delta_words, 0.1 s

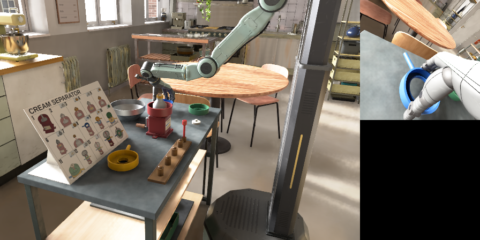R -98 549 1615, 2 100 3, 61 -4 79, 115, tips 20 -14 147, 27 125 149, 5 124 150, -16 121 146. Base. Camera 599, 1 38 93, 100 -3 0

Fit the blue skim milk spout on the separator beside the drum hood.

R right 1 up 22 near 11 ccw 8 close 11t499523505i500488503m501494500r500498500 B500500500
